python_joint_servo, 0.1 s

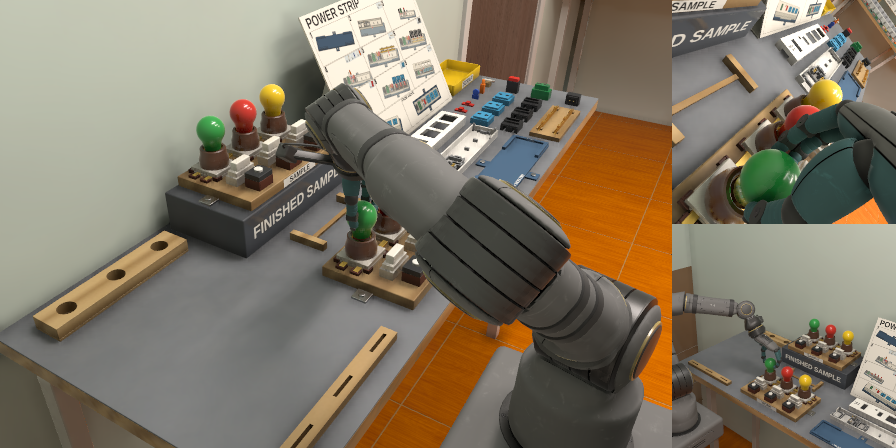R joints 102 -49 76 119 19 55 53, 400 -114 97, 1 1 -100, 10 -100 0, 38, tips 14 13 104, 20 64 105, 5 63 105. Torso joints 411. Base. Camera 26 560 578, 44 -71 -54, -85 -53 0
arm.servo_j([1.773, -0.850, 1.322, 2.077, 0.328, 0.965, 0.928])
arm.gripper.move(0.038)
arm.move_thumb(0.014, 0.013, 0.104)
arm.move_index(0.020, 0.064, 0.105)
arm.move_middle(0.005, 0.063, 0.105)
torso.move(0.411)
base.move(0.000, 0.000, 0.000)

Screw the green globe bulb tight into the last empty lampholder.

arm.servo_j([2.045, -1.020, 1.443, 1.828, 0.379, 1.368, 1.346])
arm.gripper.move(0.023)
arm.move_thumb(0.016, 0.030, 0.101)
arm.move_index(0.019, 0.055, 0.104)
arm.move_middle(0.005, 0.054, 0.103)
